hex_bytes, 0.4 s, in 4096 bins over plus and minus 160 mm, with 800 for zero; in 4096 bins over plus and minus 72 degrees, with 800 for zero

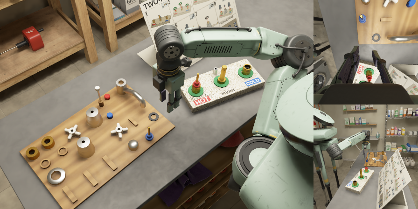R 24 817 624, 0 100 1, -66 0 75, 36. Base. Camera 943, -1 80 60, 100 1 0

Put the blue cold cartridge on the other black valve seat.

BB97918A3800800800B3C800800800
